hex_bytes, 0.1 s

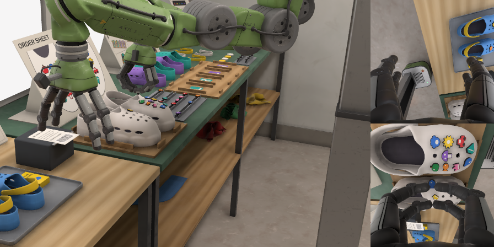R -131 500 1544, -12 99 -10, 94 8 -33, 7, tips 19 -11 131, 18 12 131, -18 8 129, -18 -8 129. L -201 399 970, 0 100 0, -83 0 56, 126, tips 18 74 147, 18 -74 147, -18 -74 147, -18 74 147. Base. Camera 626, 2 36 93, 100 -4 0

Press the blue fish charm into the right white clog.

6F68288218127FA801FFF8008008008007F37F38007F37F380080B7F4800800800800800800000800800800800800800800800800800800800800800800
